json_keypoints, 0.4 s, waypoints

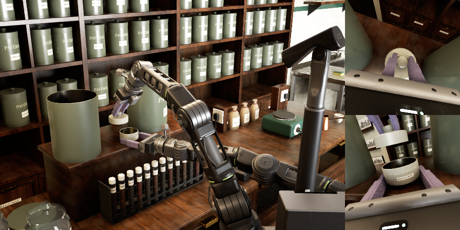R 483 604 273, 47 88 0, 88 -47 0, 78. L 498 651 387, 38 48 -79, 78 -62 0, 27. Camera -1006 340 907, 94 5 -33, 5 -100 0
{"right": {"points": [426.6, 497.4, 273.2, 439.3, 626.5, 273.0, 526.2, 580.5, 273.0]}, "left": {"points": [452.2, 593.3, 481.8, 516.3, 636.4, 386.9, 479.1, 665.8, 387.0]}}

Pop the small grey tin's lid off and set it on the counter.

{"right": {"points": [427.0, 498.3, 272.9, 429.2, 632.8, 273.0, 536.9, 575.9, 272.7]}, "left": {"points": [475.6, 643.6, 471.4, 522.6, 702.1, 377.2, 505.5, 712.5, 377.3]}}
